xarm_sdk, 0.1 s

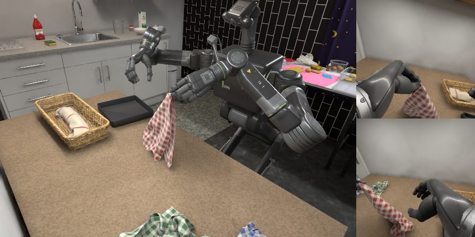R 528 -147 285, 18 60 -78, 98 -10 15, 40, tips 15 19 124, 21 74 125, 4 75 125, -13 75 122, -28 76 110. L 544 58 304, 39 -69 -61, -91 -38 -16, 0, tips 14 -41 125, 21 -50 126, 4 -50 126, -13 -47 122, -28 -49 109. Base. Camera 1006 583 603, -59 -64 -50, -75 66 4
right.set_servo_cartesian([528.3, -147.4, 285.1, 169.0, -37.5, 91.1])
right.set_gripper_position(354)
right.move_thumb(15.0, 19.5, 124.0)
right.move_index(21.3, 74.1, 125.3)
right.move_middle(3.6, 74.7, 124.9)
right.move_ring(-12.8, 75.0, 121.8)
right.move_little(-28.0, 76.4, 109.6)
left.set_servo_cartesian([543.8, 58.1, 303.7, -165.7, -50.8, -78.3])
left.set_gripper_position(0)
left.move_thumb(13.6, -41.3, 124.9)
left.move_index(21.5, -50.0, 125.6)
left.move_middle(4.2, -50.5, 125.7)
left.move_ring(-12.8, -47.1, 122.0)
left.move_little(-27.9, -49.3, 109.3)
base.move(0.0, 0.0, 0.0)

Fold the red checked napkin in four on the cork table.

right.set_servo_cartesian([528.3, -149.6, 274.9, 170.2, -43.5, 90.8])
right.set_gripper_position(352)
right.move_thumb(15.0, 19.6, 124.0)
right.move_index(21.2, 73.9, 125.1)
right.move_middle(3.6, 74.8, 124.8)
right.move_ring(-12.7, 75.0, 121.8)
right.move_little(-27.9, 76.4, 109.6)
left.set_servo_cartesian([540.9, 58.1, 322.3, -165.3, -44.7, -75.7])
left.move_thumb(16.3, -57.7, 119.1)
left.move_index(20.4, -39.7, 121.4)
left.move_middle(4.6, -45.8, 123.7)
left.move_ring(-12.8, -47.0, 122.0)
left.move_little(-27.7, -49.9, 109.3)
base.move(0.0, 0.2, 0.0)
